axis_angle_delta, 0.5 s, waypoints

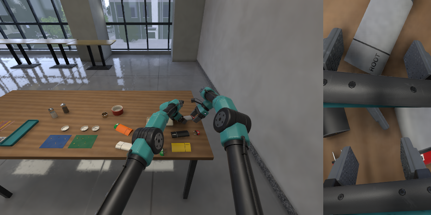R 803 -280 67, -5 61 -79, 100 -1 -8, 64. L 856 -197 22, 30 -63 -72, -90 -43 0, 92. Camera 57 -4 716, 80 -4 -59, -5 -100 0

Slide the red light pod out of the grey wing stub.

right position: 0.0 0.0 0.0
left position: -1.0 1.0 -0.1; rotation: 0.01 0.05 -1.00 6.6; gripper: 4.9
